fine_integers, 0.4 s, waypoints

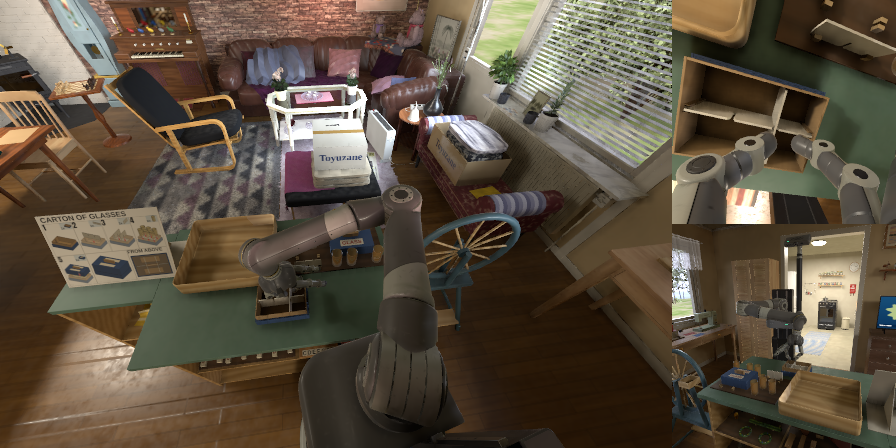R 448 178 110, 8 -15 -99, 6 -99 15, 15, tips 0 -20 175, 30 122 159, 0 18 178, -30 124 158. Base. Camera 31 133 914, 63 -19 -75, -29 -96 0
44776,17786,11031,29878,1059,1114,1480,0,-1999,17537,3034,12205,15945,0,1811,17785,-3034,12382,15762,0,0,0

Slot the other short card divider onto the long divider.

48774,16209,11944,28922,7578,1292,1494,0,-1998,17528,3034,12568,15640,0,1826,17780,-3034,12434,15709,0,0,-2
